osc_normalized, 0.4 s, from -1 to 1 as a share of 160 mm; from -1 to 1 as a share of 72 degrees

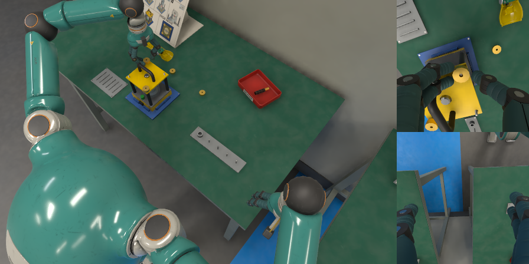R 322 -427 203, 1 1 -100, 0 100 1, 126, tips 0 -75 146, 12 74 147, -12 74 147. L 515 256 152, 0 -1 -100, 93 -37 0, 24, tips 0 21 145, 12 -20 146, -12 -20 146. Base. Camera 97 -376 968, 33 31 -89, 65 -76 -2

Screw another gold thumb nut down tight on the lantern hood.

[0.000, 0.000, 0.000, 0.000, 0.000, 0.000, -1.00, 0.000, 0.000, 0.000, 0.000, 0.000, 0.000, 0.000, 0.000, 0.000, 0.003, 0.000, 0.000, 0.000, 0.000, 0.005, 0.75, 0.000, -0.033, 0.005, 0.000, 0.019, 0.000, 0.000, 0.017, 0.001, 0.000, 0.000, 0.000]
